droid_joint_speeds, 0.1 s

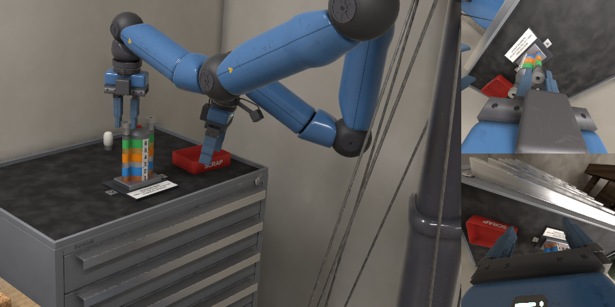R joints -3 -5 128 0 -111 3, 414 -199 98, 19 1 -98, 0 100 1, 94. L joints -33 53 52 0 -104 130, 606 -126 173, 0 0 -100, 99 12 0, 27. Torso joints 839. Base. Camera 46 1407 705, 18 -92 -35, -97 -22 6

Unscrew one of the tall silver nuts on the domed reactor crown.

[0.00, 0.00, 0.01, 0.00, 0.00, 0.00, 0.00, 0.00, -0.01, 0.02, -0.01, -0.01, 1.27, 0.60, 0.000, 0.000, 0.000, 0.00]
